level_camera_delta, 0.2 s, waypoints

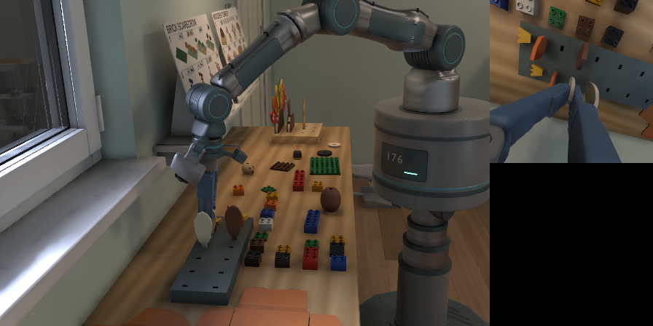R -106 474 1103, -9 100 1, -16 0 -99, 5. Base. Camera 569, -1 31 95, 100 4 0

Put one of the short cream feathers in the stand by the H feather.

R501481501500500500495 B500500500
